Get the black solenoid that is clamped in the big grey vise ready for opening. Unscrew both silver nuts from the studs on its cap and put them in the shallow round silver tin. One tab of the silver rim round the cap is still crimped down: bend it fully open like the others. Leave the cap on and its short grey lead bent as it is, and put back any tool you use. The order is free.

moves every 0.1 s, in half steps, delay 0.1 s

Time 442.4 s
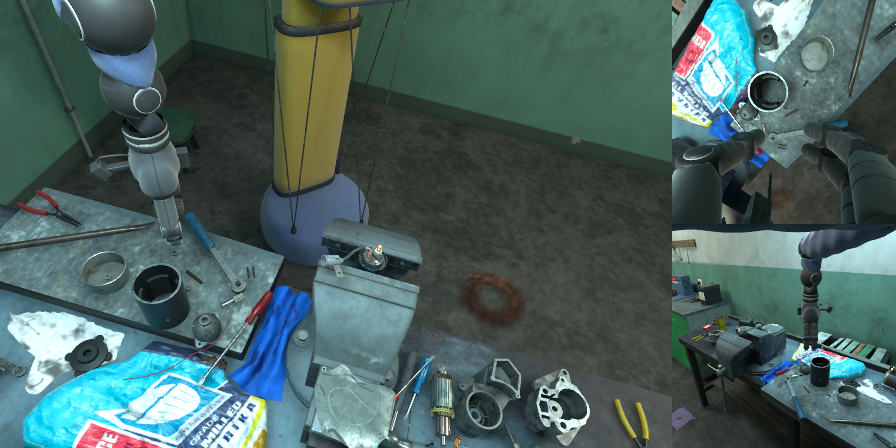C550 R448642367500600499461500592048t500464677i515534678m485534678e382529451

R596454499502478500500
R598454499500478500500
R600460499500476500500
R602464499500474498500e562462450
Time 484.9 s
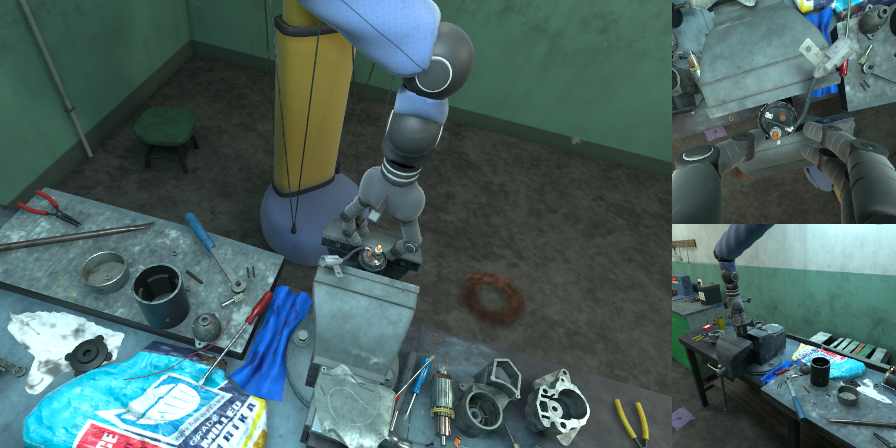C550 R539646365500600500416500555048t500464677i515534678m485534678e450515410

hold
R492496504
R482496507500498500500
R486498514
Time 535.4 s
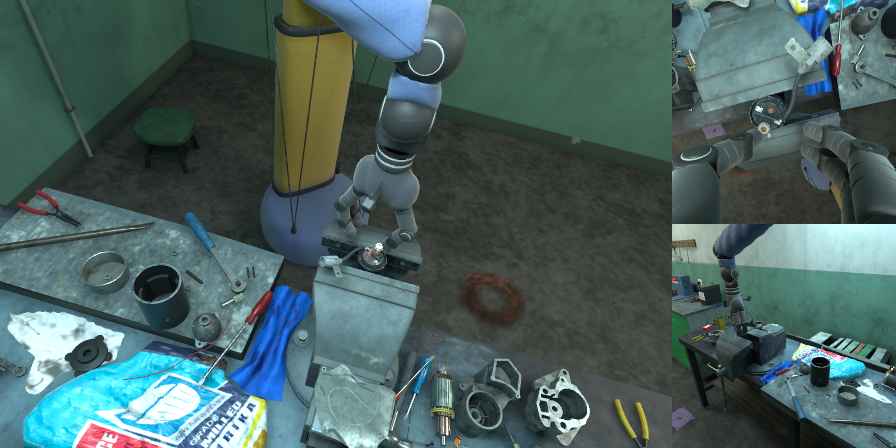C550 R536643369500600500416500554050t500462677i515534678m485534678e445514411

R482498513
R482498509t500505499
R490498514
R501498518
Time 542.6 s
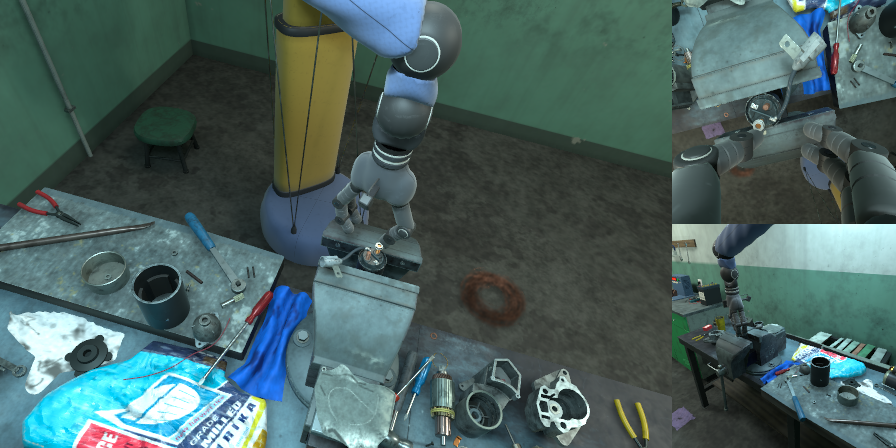C550 R535642370500600500416500554049t500462677i515534678m485534678e444513412

R488498514t500504499
R501496516t500502500
R528496503t500499500
R545496483t500498501
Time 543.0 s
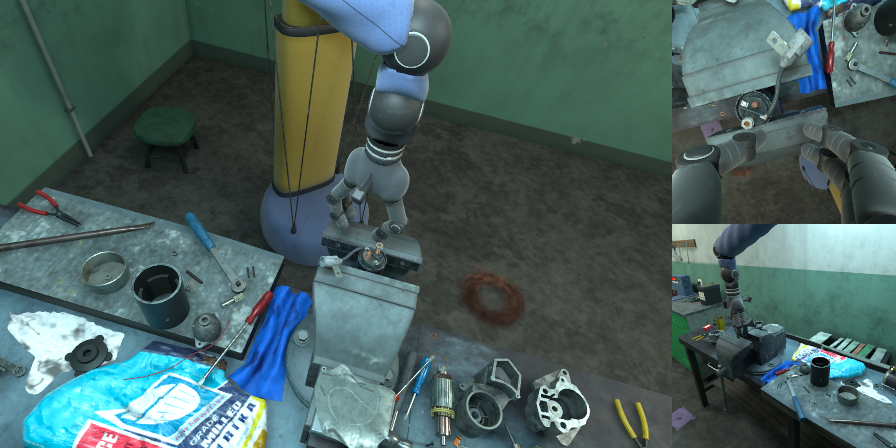C550 R534642372500600500416500554045t500467676i515534678m485534678e441514413

R531496463
R505496456e524500493
R487496474t500499500
R482494499
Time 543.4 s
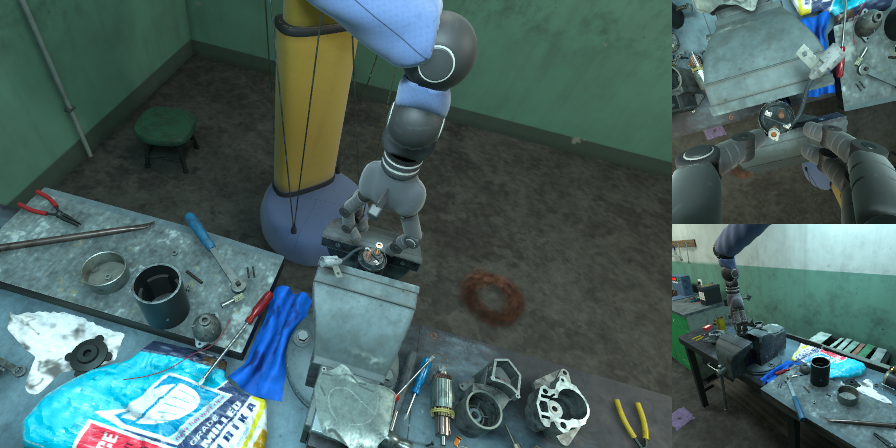C550 R538643364500600500416499554047t500465677i515534678m485534678e449514410

R487496516
R501496522
R505498524
R499498522t500503500
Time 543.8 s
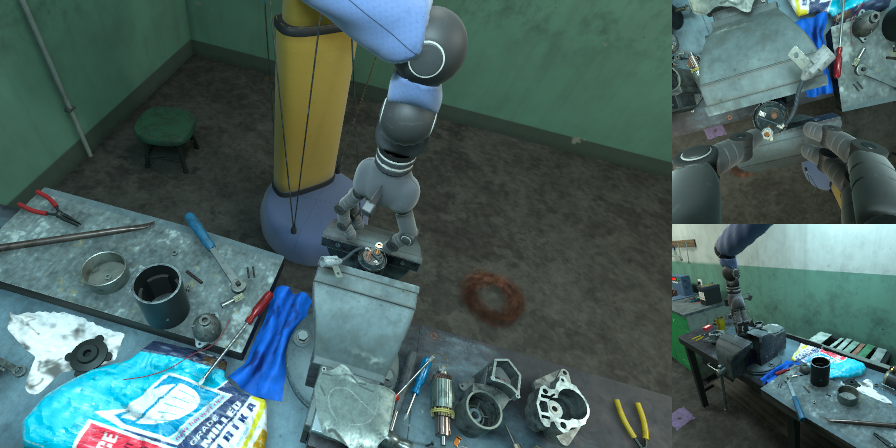C550 R537642367500600500416500554050t500461677i515534678m485534678e446513411

R493498520t500504500
R487496518
R482496513t500504499
R482498509t500504499
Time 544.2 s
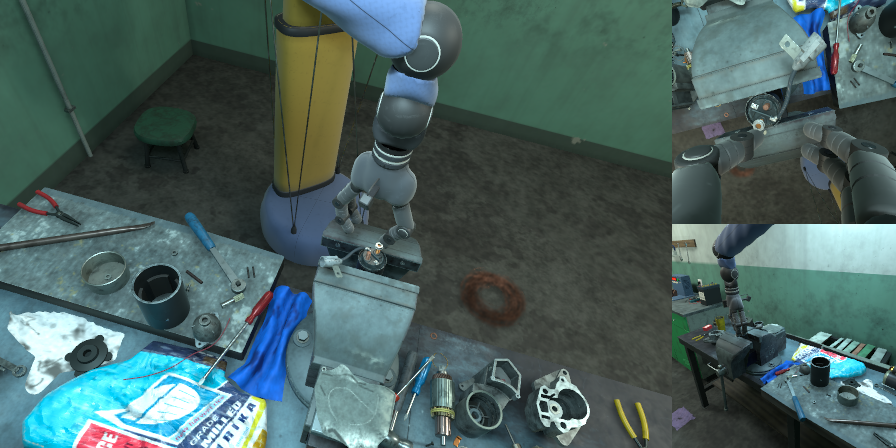C550 R535642370500600500416500554049t500463677i515534678m485534678e444514412

R490498514
R503496516
R528496503t500499500
R544496485t500498500
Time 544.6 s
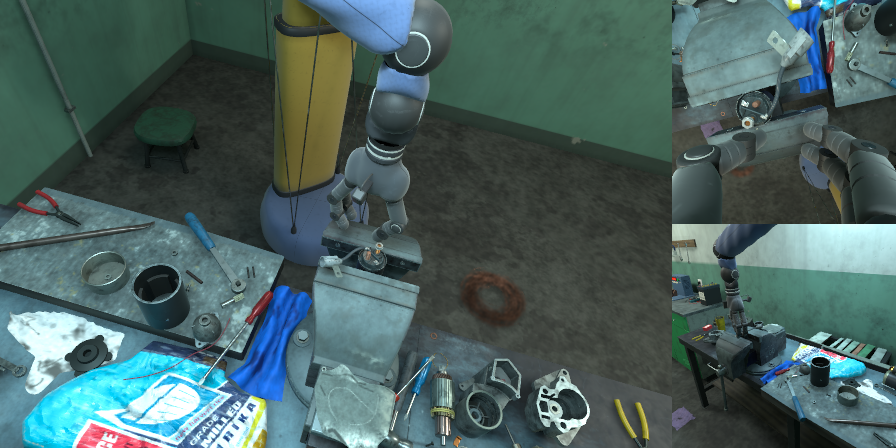C550 R534642372500600500416500554046t500466676i515534678m485534678e441514413

R531496465e540498487
R503496454
R485494471
R480496499
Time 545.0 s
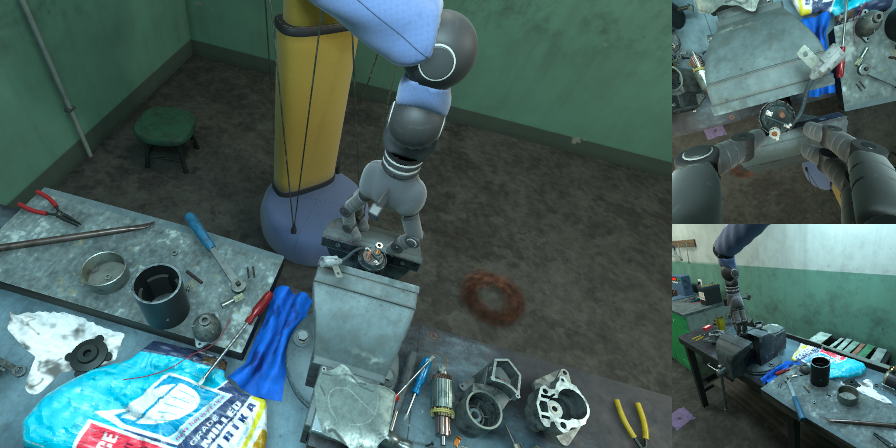C550 R538642364500600500416500554047t500464676i515534678m485534678e449513410

R489496516
R501496522
R505498524
R499498522t500503500
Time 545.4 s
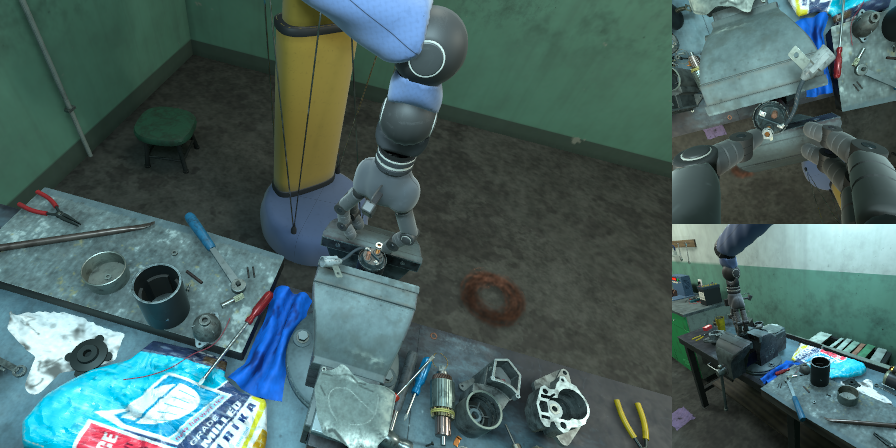C550 R537642367500600500416500554050t500462677i515534678m485534678e446513411

R493498520
R487496518t500503500
R482496511
R482496509
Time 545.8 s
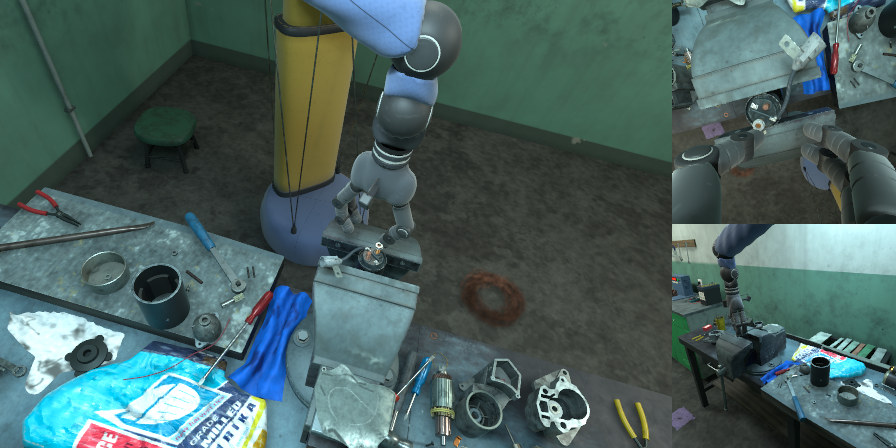C550 R535642370500600500416500554048t500463677i515534678m485534678e444514412

R490498514
R503498516
R528496503t500499500
R544496485e551500484
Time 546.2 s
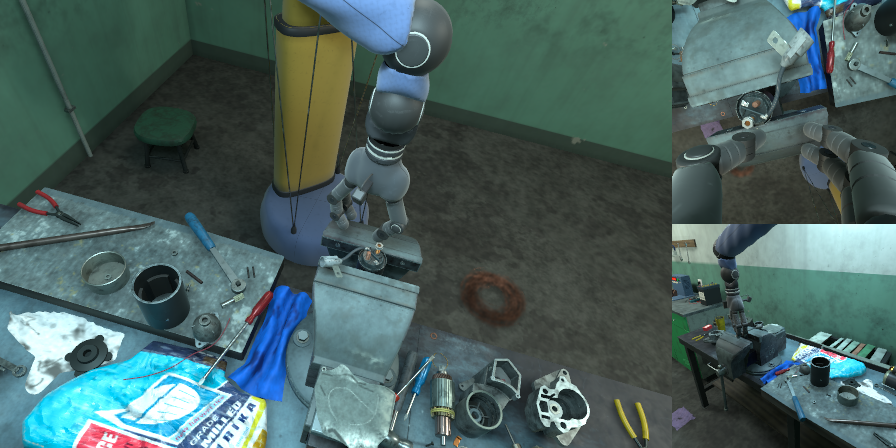C550 R534642372500600500416500554046t500465677i515534678m485534678e441514413

R531496465e542496487
R505496454
R493496470
R494496492
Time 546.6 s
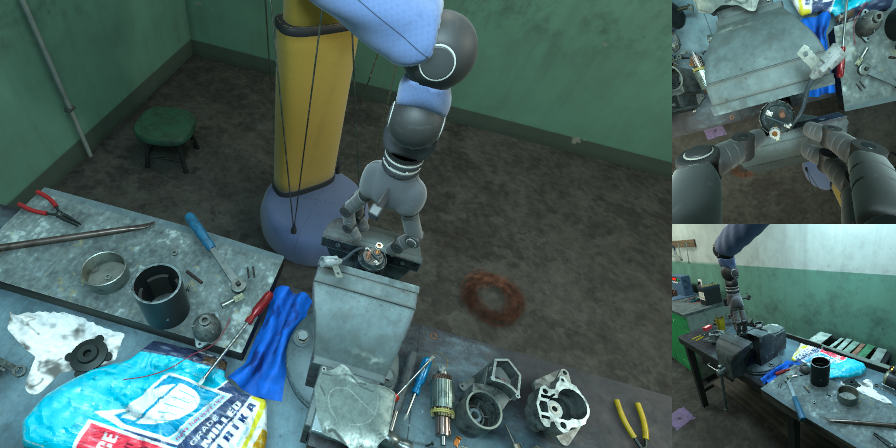C550 R539642364500600500416500554047t500464677i515534678m485534678e449513410

hold
hold
hold
hold
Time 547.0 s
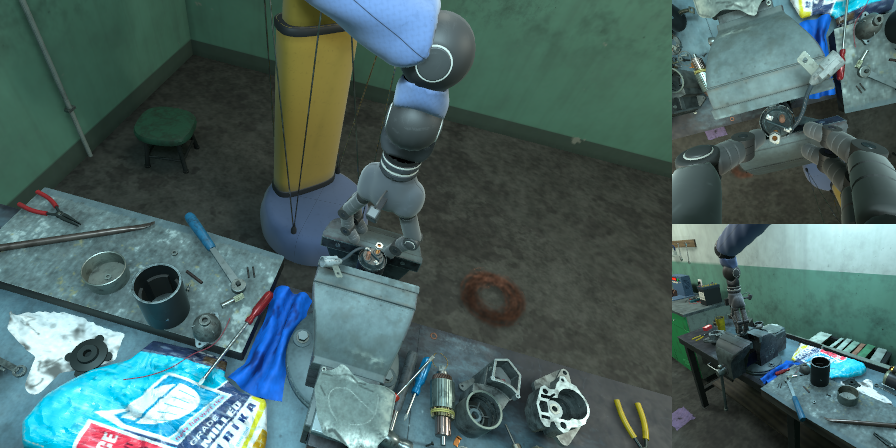C550 R538642364500600500416500554047t500464677i515534678m485534678e449513410

R492496506
R486496512
R491496516
R501496520
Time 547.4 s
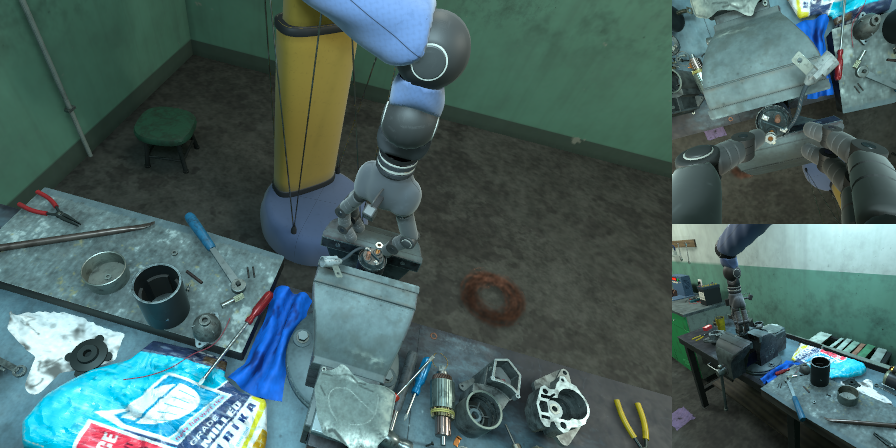C550 R536642365500600500416500554048t500464677i515534678m485534678e447513411

R503496522
R499496522
R491498520
R487498518t500502499
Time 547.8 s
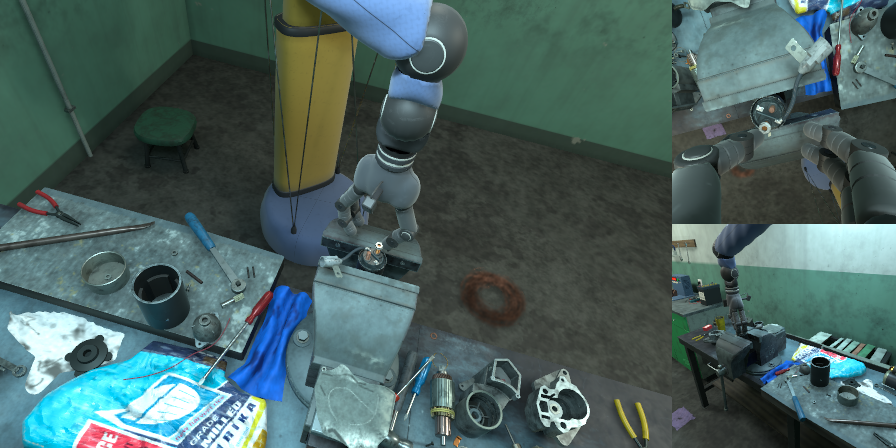C550 R537642369500600500416500554049t500463677i515534678m485534678e446513411

R484496513t500503499
R482496509
R490496514
R501498516
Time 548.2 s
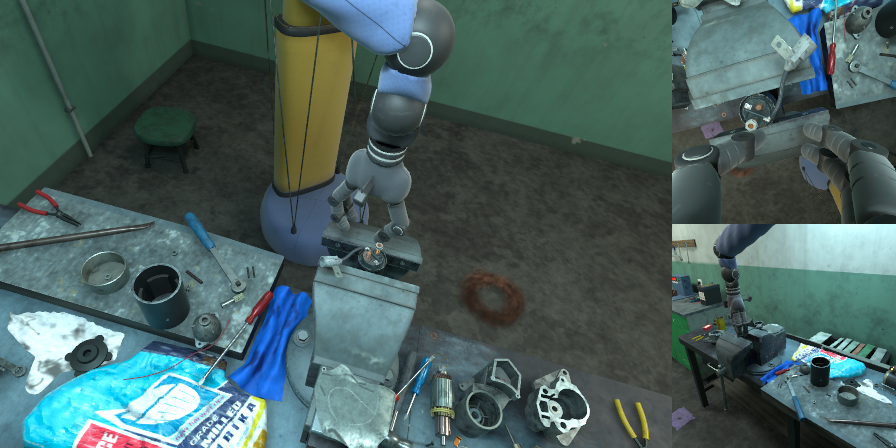C550 R533642371500600500416500554046t500465676i515534678m485534678e442513412

R528498503t500499500
R545496483
R531496463t500499501
R503496456e524498493
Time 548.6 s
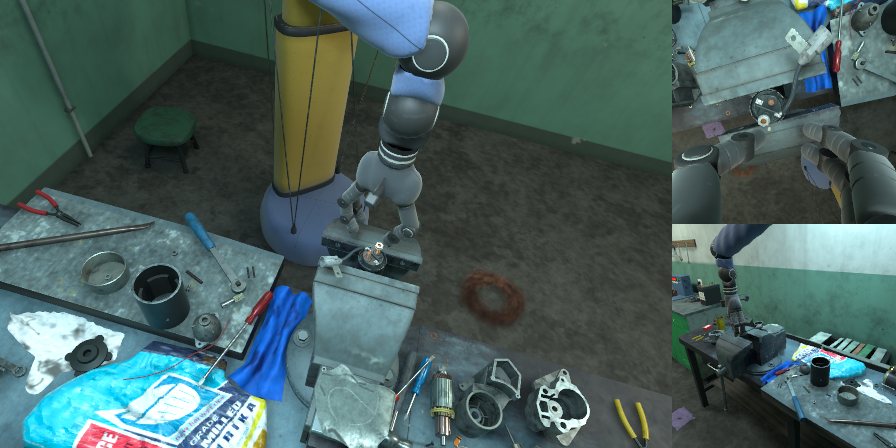C550 R539642369500600500416500554047t500465676i515534678m485534678e446514411

R485496473e500498500
R482494499
R489496518
R503496522
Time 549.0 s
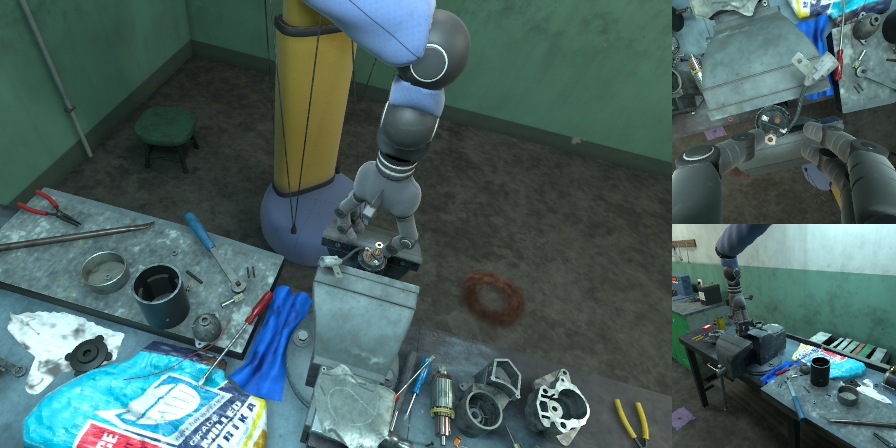C550 R536642365500600500416500554048t500463677i515534678m485534678e447513411

R505498522t500502499
R499498522
R491496520t500502499
R485496516
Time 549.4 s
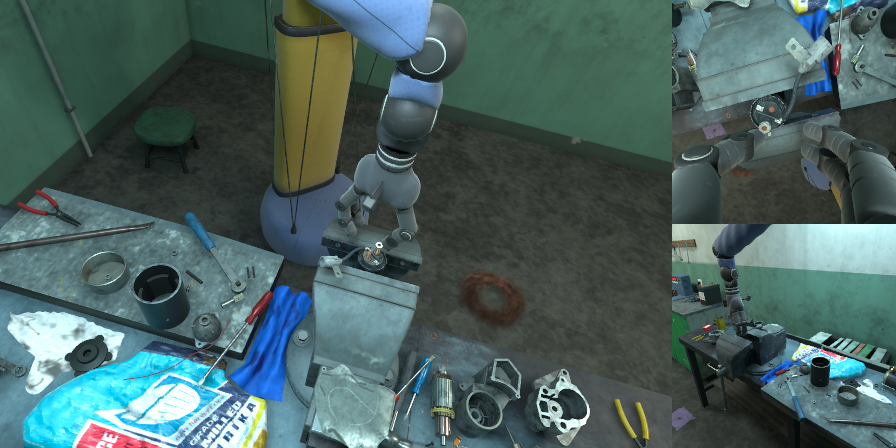C550 R537642369500600500416500554048t500463677i515534678m485534678e446513411

R484496511
R484498509t500503499
R490498514
R501496516
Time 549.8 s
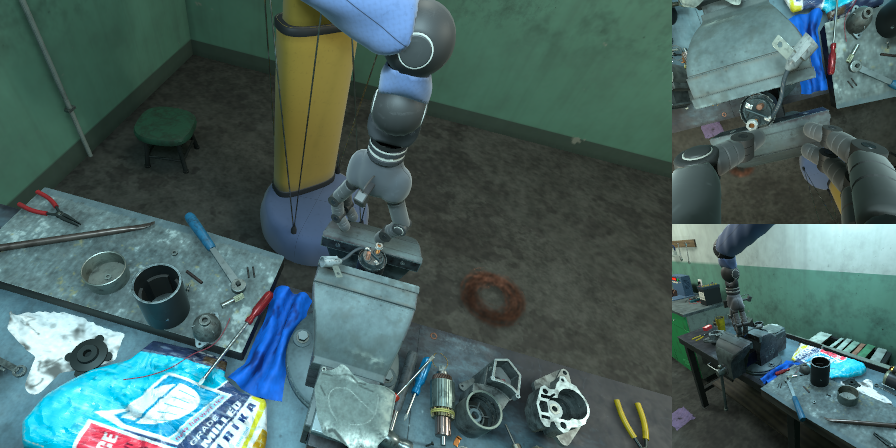C550 R533642371500600500416500554047t500465676i515534678m485534678e442513412

R526496503t500500501
R544496485t500499501
R531496465
R505496454
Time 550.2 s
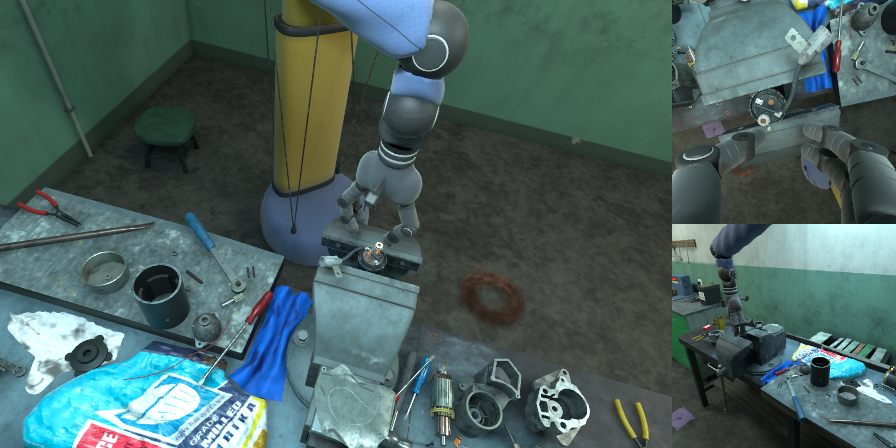C550 R539642370500600500416500554047t500465677i515534678m485534678e446514411

R493496470
R494496492
hold
hold
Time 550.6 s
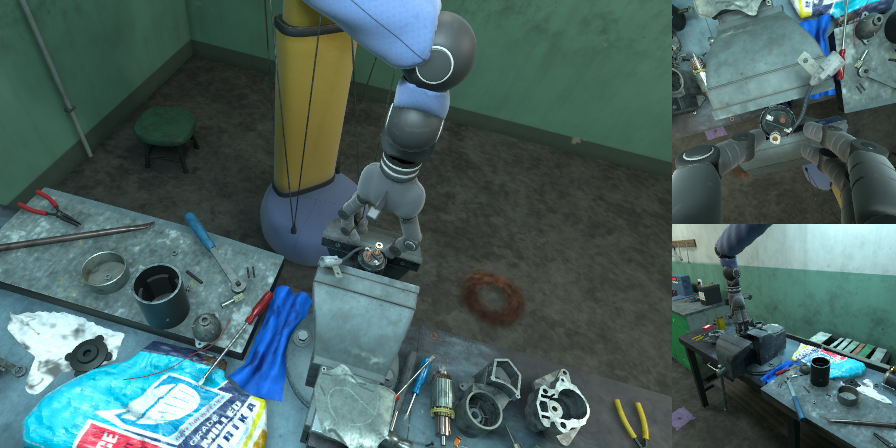C550 R538642364500600500416500554047t500464677i515534678m485534678e449514410

R504496504
Re506498498
hold
hold
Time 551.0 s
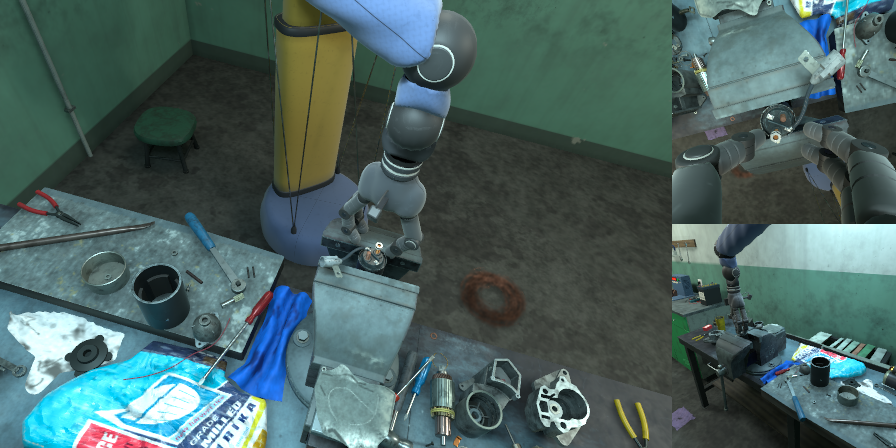C550 R539642364500600500416500554047t500464677i515534678m485534678e449513410

hold
hold
hold
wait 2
R500480502
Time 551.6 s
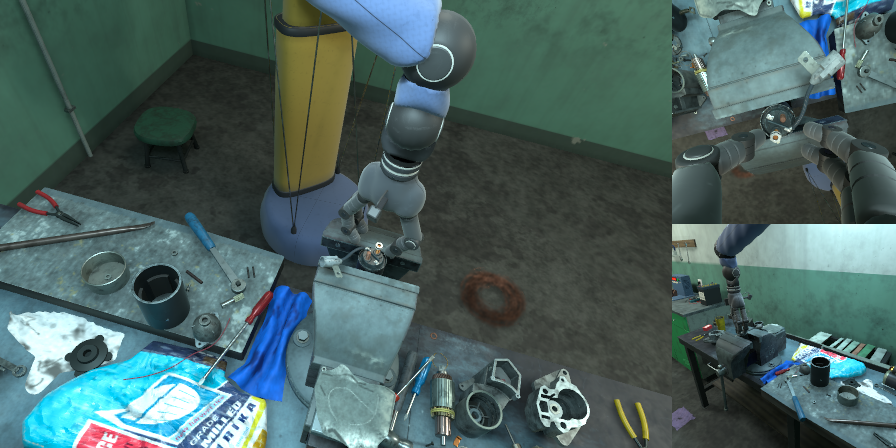C550 R538642364500600500416500554047t500464677i515534678m485534678e449513410

R502464502500502500500t500504500i500496500m500496500
R504468502500514500500t500512500i500488500m500488500
R504484502500528500500t500512500i500488500
R504492500500534500500t500512500i500488500m500488500
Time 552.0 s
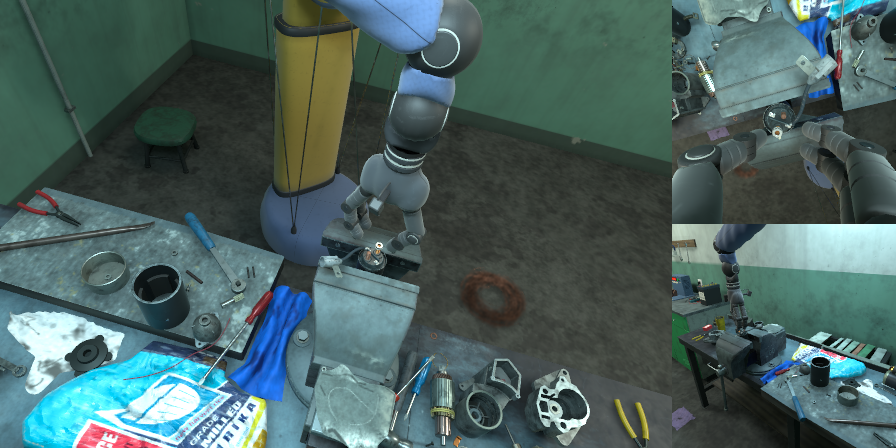C550 R539637364500600500419500558039t500469677i515530678m485530678e448511411

R504496498500536500500t500502499i500498499m500499499
R504498498500536500500t500505499i500496499m500496499
R506498498500534500500t500501500i500499500m500499500
R506496500500534500500t500503500i500497500m500497500e510508496
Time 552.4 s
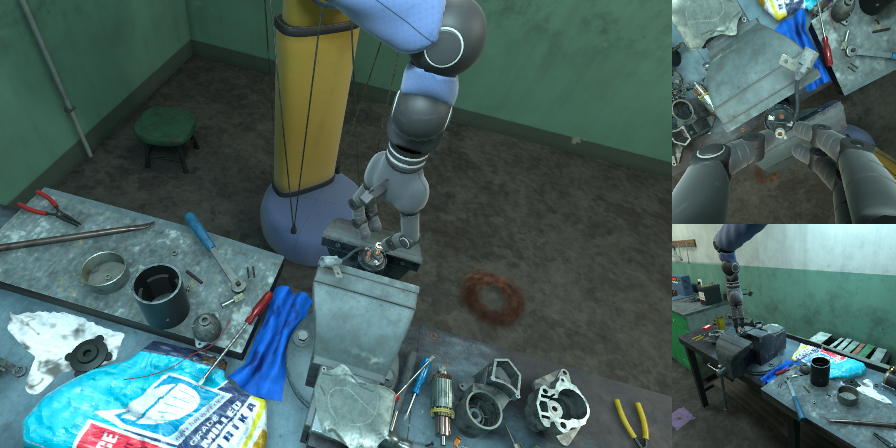C550 R539637363500600500437500578021t500478676i515521678m485522677e448513410

R504496500500536500500t500505498i500496499m500496499
R504496500500536500500t500499500i500501500m500501500
R504498500500532500500t500502500i500499500m500499500
R504500500500520500500t500499502i500499501m500499501
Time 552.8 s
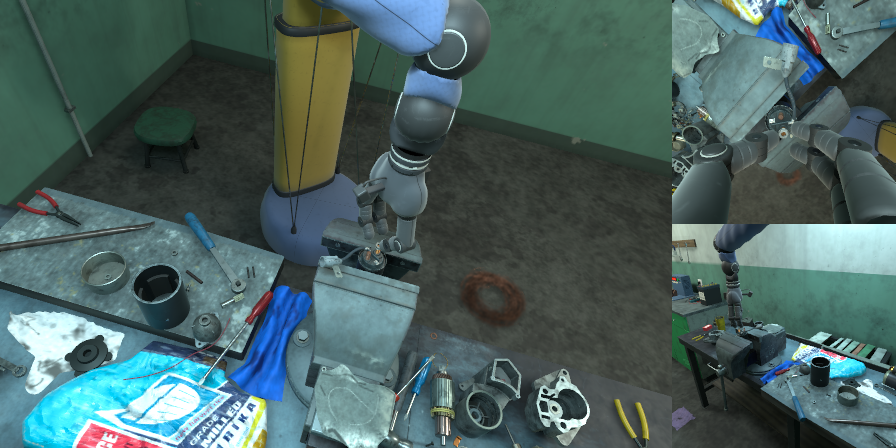C550 R540637362500600500460500592013t500482675i515518677m485518677e449515410

R502502502t500500501i500499500m500500501
R500502504t500504499i500496499m500497499
R500504504t500501500i500499500m500499500
R500506502t500499500
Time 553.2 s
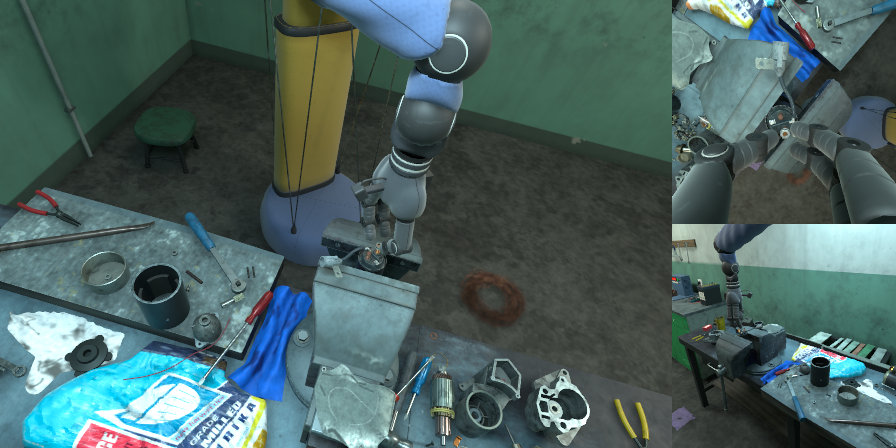C550 R541638362500600500468500595013t500482676i515517678m485518678e449516410

R502508502m500500501
R502510502
R500510504
R500510504
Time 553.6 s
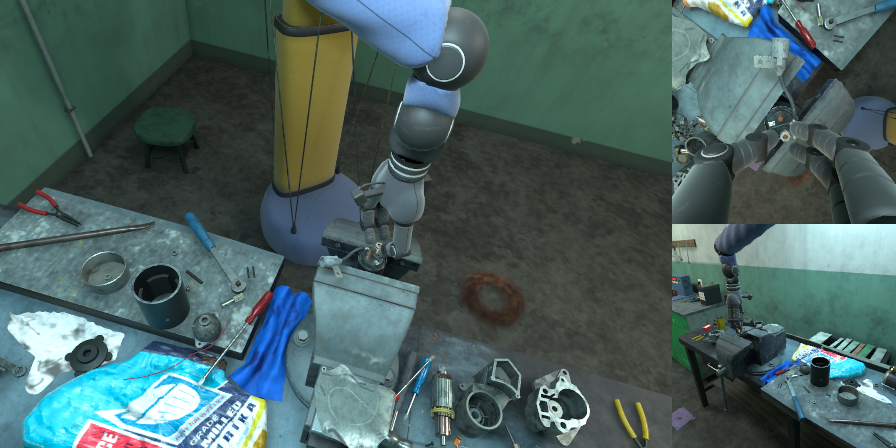C550 R541641361500600500468500595013t500481676i515517678m485518678e450517409

R500508504
hold
R502498504
hold
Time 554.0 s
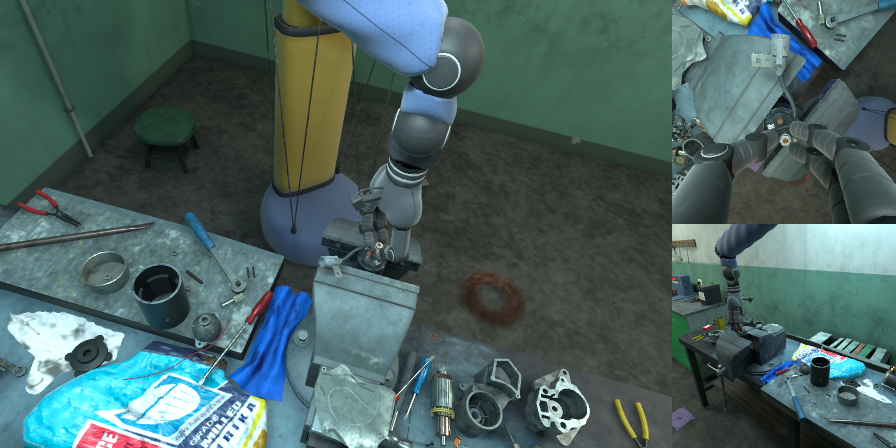C550 R541643362500600500468500595013t500481676i515517678m485517678e450518409

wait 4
R500496504
hold
R500496504
hold
hold
Rt500505500i500496500m500495500
hold
Rt500505500i500495500m500494500
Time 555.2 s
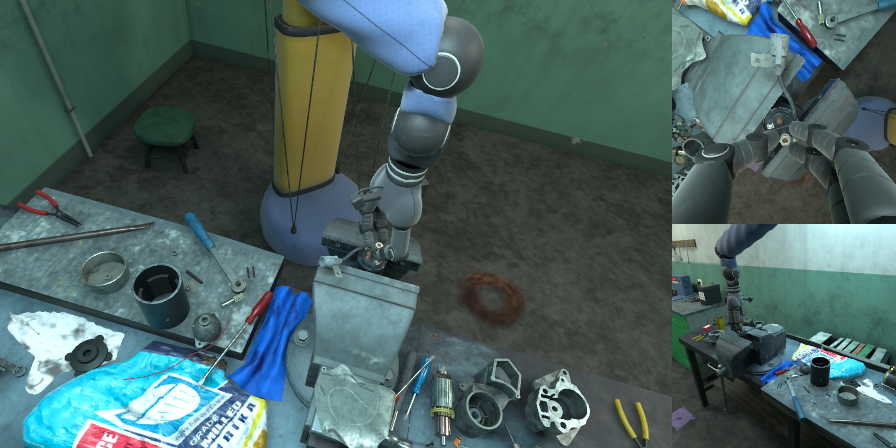C550 R540643362500600500468500595009t500483677i515515678m485515678e450518409

Rt500499500i500495500m500494500
Ri500495500m500494500
Ri500495500
Rt500504499i500500499m500498499
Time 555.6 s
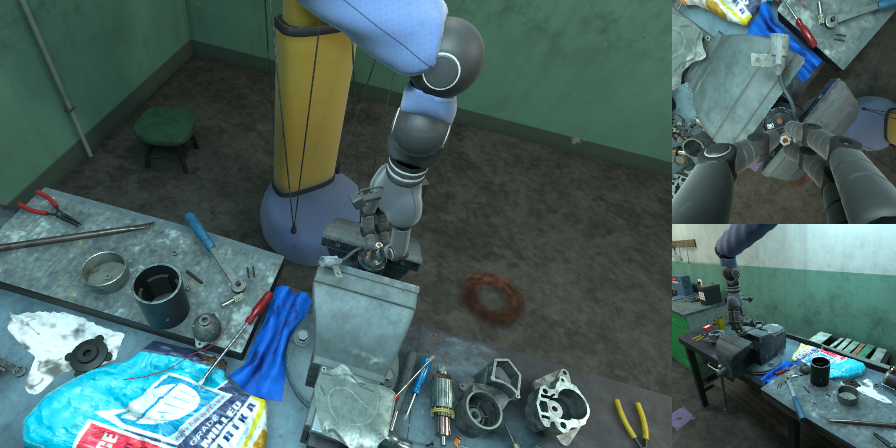C550 R540643362500600500468500595003t500483677i515510678m485509679e450518409

Rt500507498i500499499m500498498
Rt500505499m500499499
R500498504
Rt500503499
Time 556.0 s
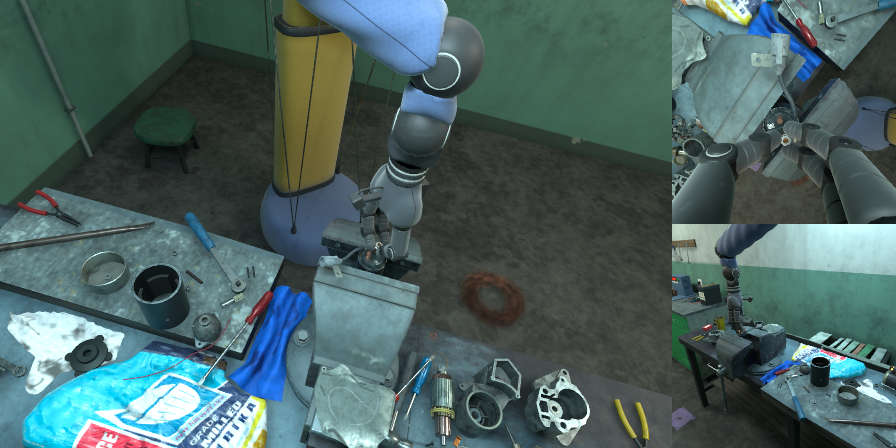C550 R541643362500600500468500595000t500486677i515509677m485508678e450518409

Rm500498499
Rt500504499
R500496504t500505498i500499500m500497499
R500492504t500506498e508496498
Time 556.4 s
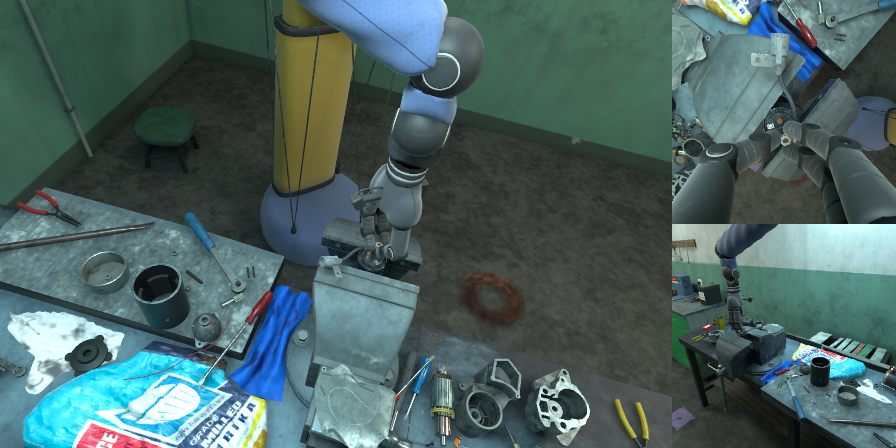C550 R540643362500600500468500595000t500485677i515508677m485508678e450518409

R500488504i500498499m500496498
R502486504
R502480504t500506498i500497499
R502472502t500503499i500498500m500498500
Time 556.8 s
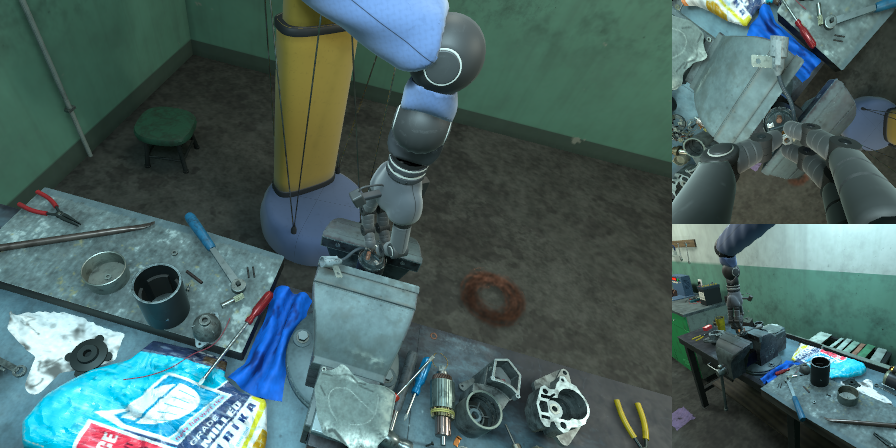C550 R540641362500600500468500595000t500487676i515509677m485507677e450517409

R500466502
R500458504
R502462504t500504499
hold
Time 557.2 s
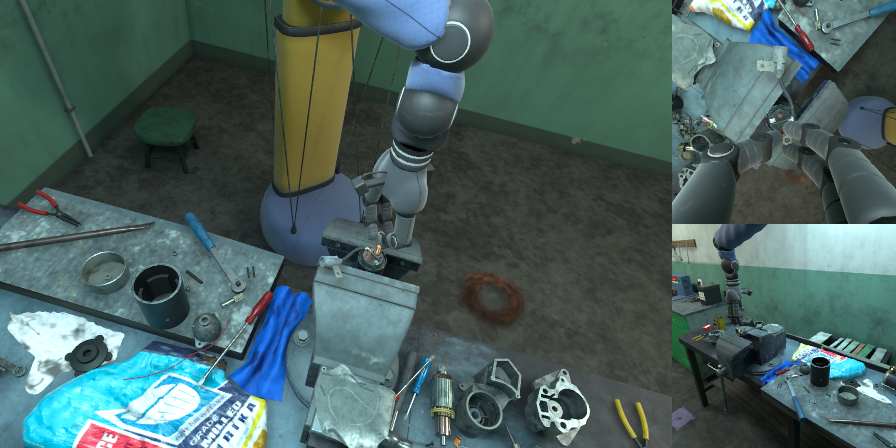C550 R540634362500600500468500595000t500487676i515509678m485508678e449514410

hold
hold
hold
R466470507500508502500
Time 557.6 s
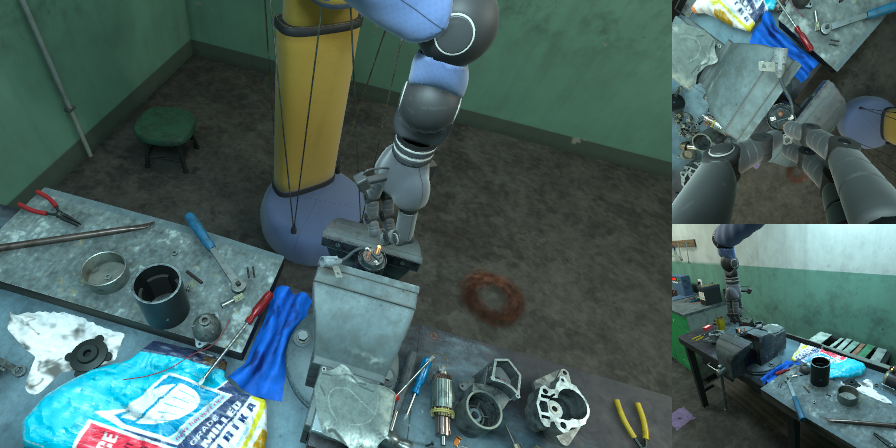C550 R540633362500600500468500595000t500488677i515509678m485508678e449513410

R430448508500516502500e441476522
R412458509500520500500e429468530
R406486511500522500500t500505498i500497498m500496498e429486530
R402504509500524500500t500504498e429504530
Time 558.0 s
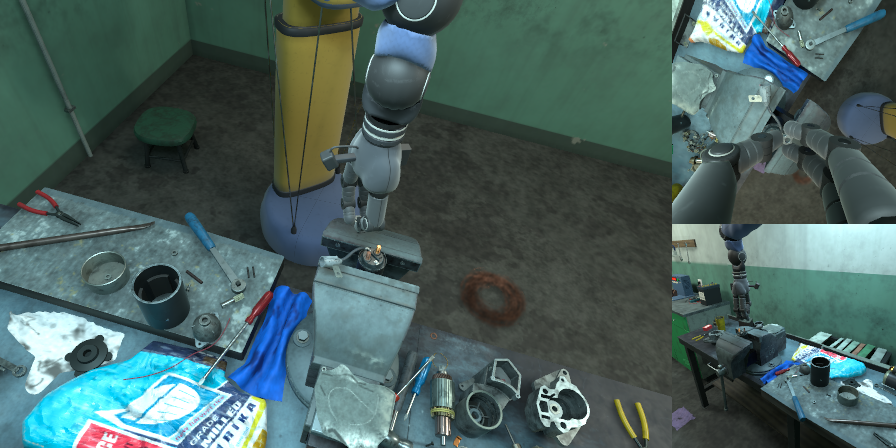C550 R525626363500600500479500598000t500488677i515509678m485508678e438508415

R400508507500522500500i500497499
R400510509500520500500m500497499
R400510511502518502500
R400510509502516502500
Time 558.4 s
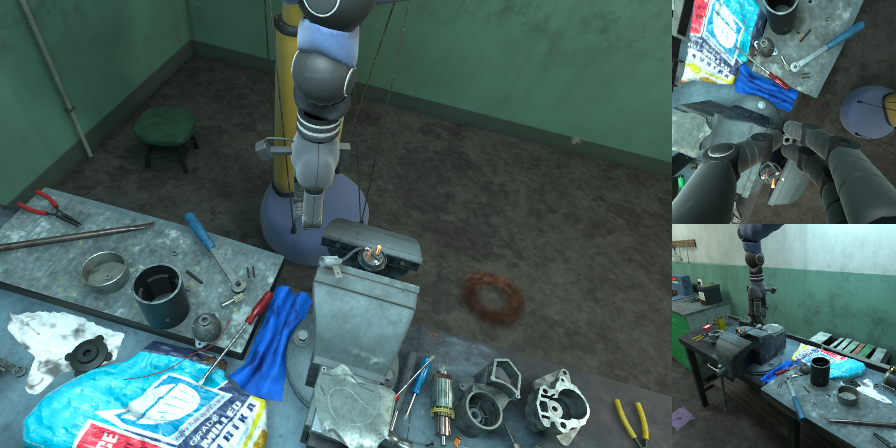C550 R503629364500600500495500600000t500488676i515509678m485508678e420511423

R400514509500516500500
R400518511500518500500e433524544
R400522511500520502500e441520542
R402526509500522502500
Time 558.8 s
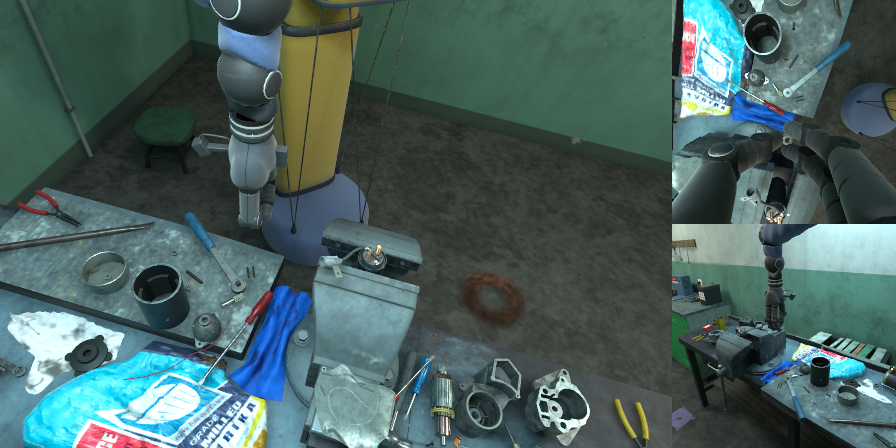C550 R481633365500600500509500600000t500488676i515509678m485508678e404516432

R404530509500524502500
R404532509500524500500
R404532509500522500500
R402532509498520502500
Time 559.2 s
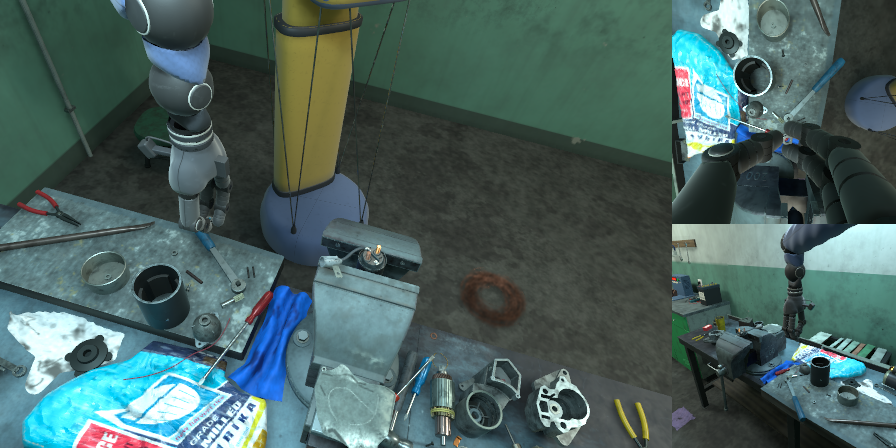C550 R459640367500600501526499597000t500488676i515509678m485508678e391522442

R404532509498518502500
R404532511500518500500
R404532509500520500500
R404532509498520502500
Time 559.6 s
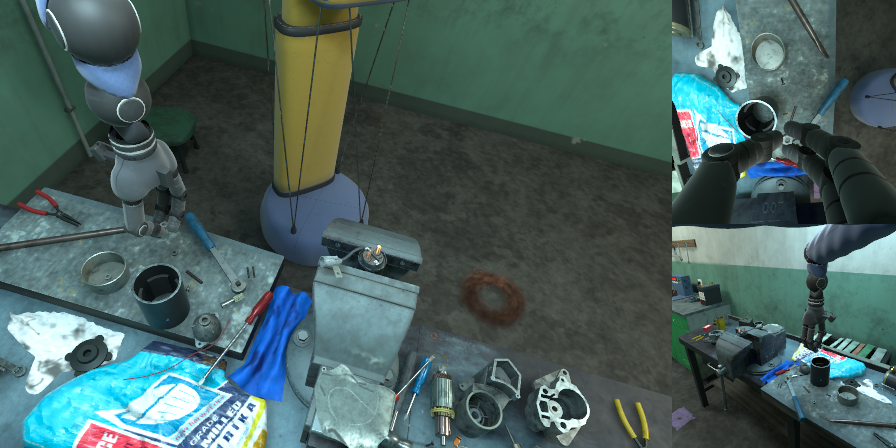C550 R438648368500600501540499592000t500488676i515509678m485508678e381528452

R406532509498520502500
R410530507500524500500
R416534509500524500500
R422548509498518502500
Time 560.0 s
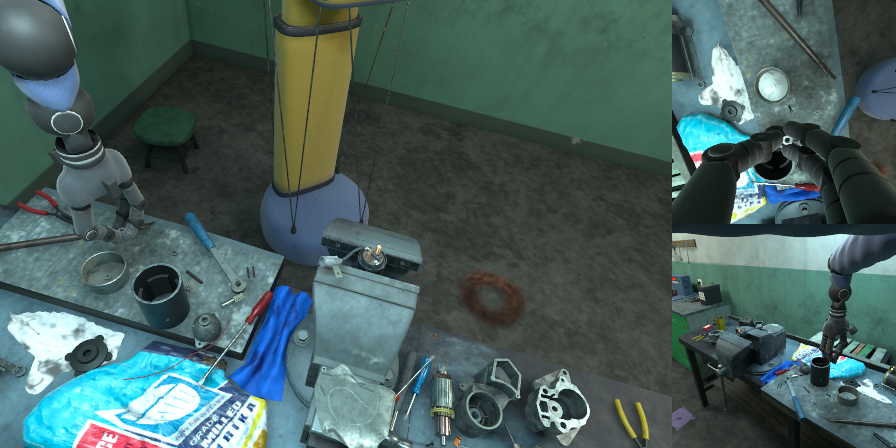C550 R417656369501600501555499584000t500488676i515509678m485508678e374531461

R430562508498512502500
R444576506500508502500m500496498
R458584505500506500500t500505498i500496498m500495498
R474570503498506500500
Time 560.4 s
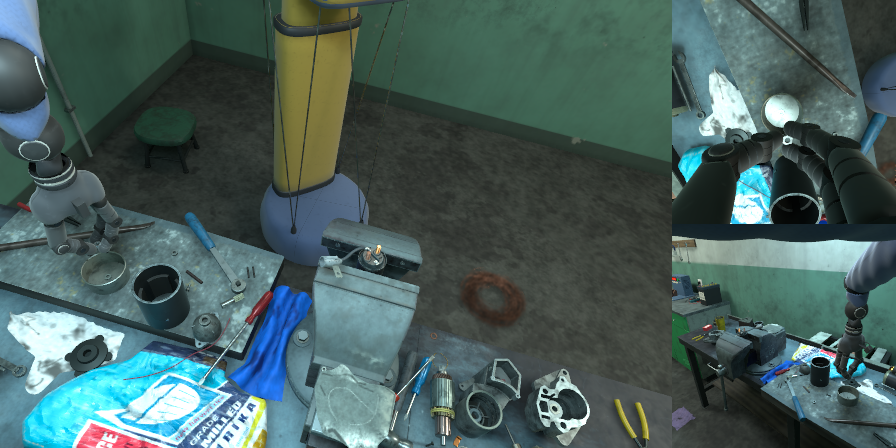C550 R403671370500600501562499579000t500488676i515509678m485508678e373533462

R484546503
R494520506
R500502506498502500500
Ri500497499m500496499
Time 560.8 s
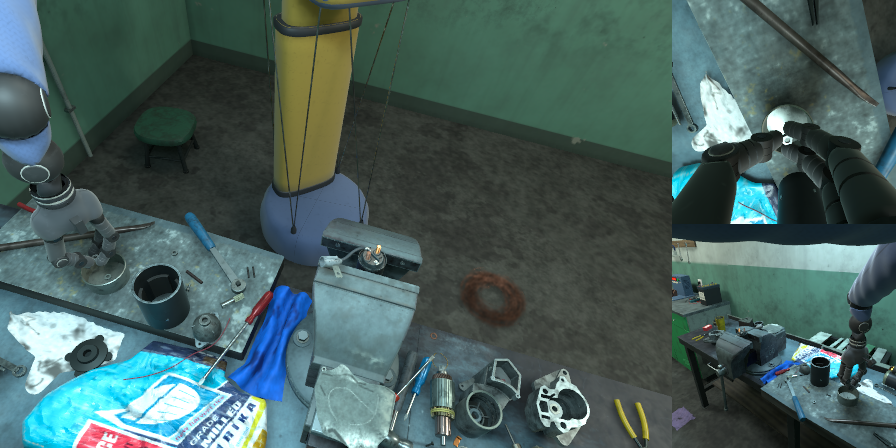C550 R400681370500600501564499577000t500488676i515508677m485507678e375535459

Rt500504499i500498500m500497499
hold
Ri500498499
hold
